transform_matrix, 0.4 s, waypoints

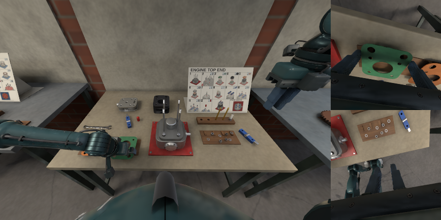R 377 -332 316, 1 0 -100, -1 -100 0, 23. L 375 204 34, 36 0 -93, 1 100 0, 107. Base. Head 0 41. Camera 114 0 527, 75 0 -66, 0 -100 0
right matrix: 1.000 -0.015 0.008 0.377 -0.015 -1.000 0.001 -0.332 0.008 -0.001 -1.000 0.316; gripper: 0.023
left matrix: -0.932 0.006 0.363 0.375 0.007 1.000 0.000 0.204 -0.363 0.003 -0.932 0.034; gripper: 0.107
base: 0.000 0.000 0.000
head: -0.001 0.719

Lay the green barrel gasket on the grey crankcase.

right matrix: 1.000 -0.015 0.009 0.377 -0.015 -1.000 0.001 -0.332 0.009 -0.001 -1.000 0.317
left matrix: -0.932 0.015 0.363 0.379 0.014 1.000 -0.005 0.196 -0.363 0.001 -0.932 0.179; gripper: 0.096
